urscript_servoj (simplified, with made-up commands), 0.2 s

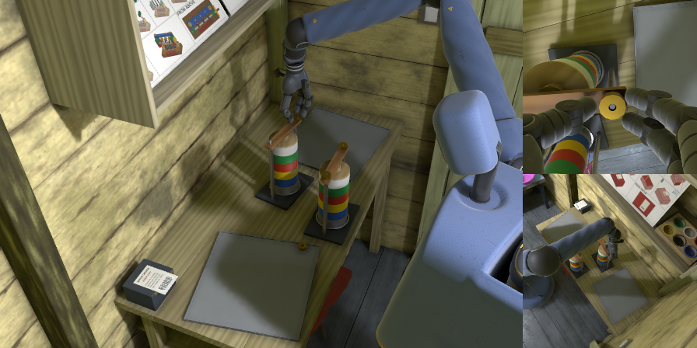R joints 136 25 -146 93 -55 39 -123, 843 -283 292, 0 0 -100, 4 -100 0, 29, tips 0 -26 176, 15 25 178, -15 25 178. Torso joints 638. Base. Camera -272 932 1432, 56 -52 -65, -71 -70 -5
servoj([2.3814, 0.4425, -2.5562, 1.6245, -0.9643, 0.6783, -2.1529])
rq_move(207)
set_thumb([0.000, -0.026, 0.176])
set_index([0.015, 0.025, 0.178])
set_middle([-0.015, 0.025, 0.178])
set_torso([0.638])
set_base([0.000, 0.000, 0.0000])

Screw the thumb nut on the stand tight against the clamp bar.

servoj([2.3814, 0.4435, -2.5554, 1.6271, -0.9668, 0.6717, -2.5542])
rq_move(223)
set_thumb([0.000, -0.021, 0.176])
set_index([0.015, 0.021, 0.178])
set_middle([-0.015, 0.020, 0.178])
set_base([0.000, 0.000, 0.0002])
